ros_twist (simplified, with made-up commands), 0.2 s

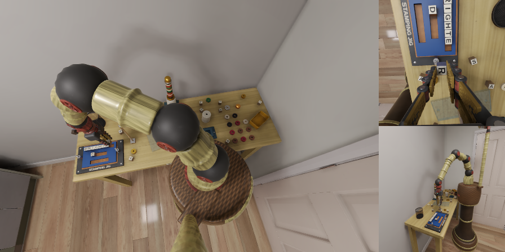R 604 182 169, -1 -1 -100, 75 -66 0, 21. Camera 19 147 1067, 26 -34 -90, -79 -62 1

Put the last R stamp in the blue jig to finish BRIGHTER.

twist: {linear: {x: 0.123, y: 0.030, z: -0.157}, angular: {x: 0.00, y: 0.00, z: 0.00}}
gripper: {position: 0.014}
